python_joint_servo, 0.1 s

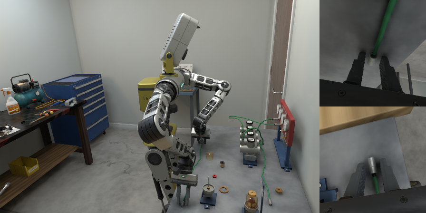R joints 63 85 -126 131 27 -78 -13, 163 -433 15, -4 -50 -87, -100 9 0, 26. L joints 77 3 -131 116 71 -87 28, 210 118 15, 4 50 -87, -100 8 0, 26. Torso joints 473. Base. Camera 306 -1204 725, -25 91 -32, 97 24 -7
right.servo_j([1.094, 1.481, -2.202, 2.279, 0.479, -1.366, -0.231])
right.gripper.move(0.026)
left.servo_j([1.336, 0.049, -2.286, 2.024, 1.245, -1.526, 0.493])
left.gripper.move(0.026)
torso.move(0.473)
base.move(0.000, 0.000, 0.000)

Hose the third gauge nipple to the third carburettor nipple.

right.gripper.move(0.000)
left.gripper.move(0.000)
